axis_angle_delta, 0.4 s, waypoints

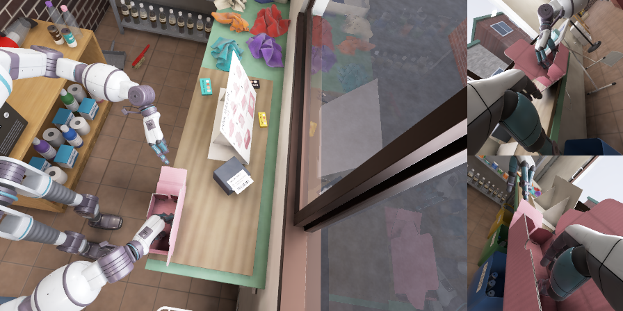R 555 -14 863, 31 20 -93, 35 88 31, 28, tips 21 35 153, 30 83 155, 6 84 155. L 469 307 879, 39 -19 -90, -37 86 -34, 77, tips 21 8 153, 21 -125 154, 9 -54 93. Base. Camera 734 -186 1949, 3 44 -90, 98 14 11

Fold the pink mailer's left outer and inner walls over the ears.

right position: -0.1 -0.4 -1.4; rotation: -0.24 0.97 -0.05 0.5; gripper: 6.5; thumb: 0.6 -3.7 0.1; index: 0.0 0.0 0.0; middle: 0.0 0.0 -0.1
left position: -3.1 -1.3 -1.1; rotation: -0.33 -0.18 0.93 12.2; gripper: 8.4; thumb: 0.1 0.5 -0.1; index: 0.1 -0.4 -0.1; middle: 0.0 0.0 -0.1
base: 0.0 0.0 0.0
